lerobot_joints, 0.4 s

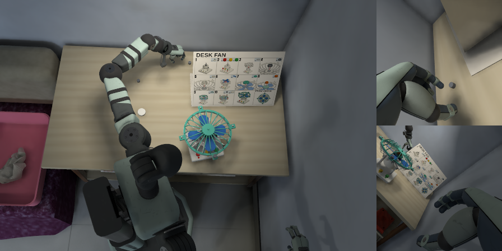R joints 152 75 41 91 48 -58 -115, 458 -327 310, 14 36 -92, 33 86 39, 52, tips 13 7 105, 20 72 105, 6 72 105, -8 34 55. L joints 103 96 73 74 48 -14 -107, 411 620 98, 4 0 -100, -100 1 -4, 20, tips 12 -17 105, 13 -62 106, 6 -37 62, -8 -34 55. Torso joints 702. Base. Camera 33 -231 1580, 18 32 -93, 92 -38 5
{"right_j1.pos": 151.6, "right_j2.pos": 74.8, "right_j3.pos": 40.9, "right_j4.pos": 91.2, "right_j5.pos": 47.6, "right_j6.pos": -58.2, "right_j7.pos": -114.7, "right_grip.pos": 65, "right_thumb_x.pos": 12.8, "right_thumb_y.pos": 6.7, "right_thumb_z.pos": 104.7, "right_index_x.pos": 20.0, "right_index_y.pos": 71.6, "right_index_z.pos": 105.3, "right_middle_x.pos": 5.7, "right_middle_y.pos": 71.9, "right_middle_z.pos": 105.4, "right_ring_x.pos": -8.2, "right_ring_y.pos": 33.7, "right_ring_z.pos": 55.4, "left_j1.pos": 102.7, "left_j2.pos": 96.0, "left_j3.pos": 73.1, "left_j4.pos": 74.4, "left_j5.pos": 48.0, "left_j6.pos": -13.6, "left_j7.pos": -107.4, "left_grip.pos": 25, "left_thumb_x.pos": 12.3, "left_thumb_y.pos": -16.5, "left_thumb_z.pos": 104.6, "left_index_x.pos": 12.8, "left_index_y.pos": -62.4, "left_index_z.pos": 105.7, "left_middle_x.pos": 5.5, "left_middle_y.pos": -36.6, "left_middle_z.pos": 62.2, "left_ring_x.pos": -8.5, "left_ring_y.pos": -34.0, "left_ring_z.pos": 55.3, "t1.pos": 702.1, "forward.pos": 0.0, "left.pos": 0.0, "turn_left.pos": 0.0}

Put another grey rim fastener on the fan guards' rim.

{"right_j1.pos": 152.0, "right_j2.pos": 75.0, "right_j3.pos": 40.9, "right_j4.pos": 91.4, "right_j5.pos": 47.9, "right_j6.pos": -58.1, "right_j7.pos": -114.9, "right_grip.pos": 65, "right_thumb_x.pos": 13.1, "right_thumb_y.pos": 6.6, "right_thumb_z.pos": 104.7, "right_index_x.pos": 20.0, "right_index_y.pos": 71.7, "right_index_z.pos": 105.6, "right_middle_x.pos": 5.7, "right_middle_y.pos": 72.1, "right_middle_z.pos": 105.4, "right_ring_x.pos": -8.2, "right_ring_y.pos": 33.9, "right_ring_z.pos": 54.6, "left_j1.pos": 96.6, "left_j2.pos": 79.3, "left_j3.pos": 65.4, "left_j4.pos": 58.1, "left_j5.pos": 36.6, "left_j6.pos": -15.9, "left_j7.pos": -93.7, "left_grip.pos": 25, "left_thumb_x.pos": 12.4, "left_thumb_y.pos": -16.6, "left_thumb_z.pos": 104.6, "left_index_x.pos": 12.3, "left_index_y.pos": -62.7, "left_index_z.pos": 105.9, "left_middle_x.pos": 5.5, "left_middle_y.pos": -36.7, "left_middle_z.pos": 61.7, "left_ring_x.pos": -8.5, "left_ring_y.pos": -34.2, "left_ring_z.pos": 54.9, "t1.pos": 702.1, "forward.pos": -0.1, "left.pos": 0.0, "turn_left.pos": 0.0}
